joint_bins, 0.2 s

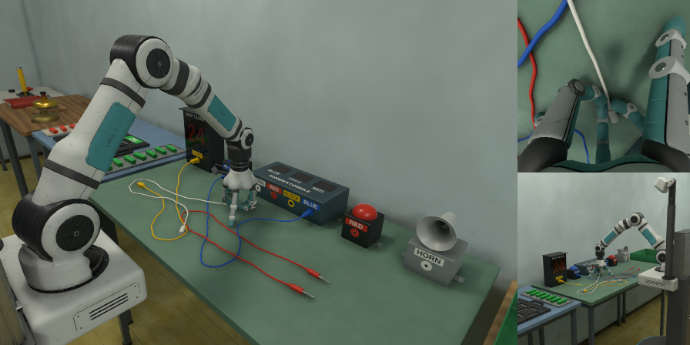R joints -10 34 99 0 47 48, 605 96 0, 0 0 -100, 79 -62 0, 5, tips 0 -5 132, 106 -34 135, 12 14 132, -6 6 132, -106 -34 135. Torso joints 562. Base. Camera -67 -647 582, 65 64 -41, 70 -71 2

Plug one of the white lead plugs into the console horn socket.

128 127 128 128 129 128 0 128 128 128 127 128 129 128 128 128 128 128 128 129 128 129 128 128 128 128
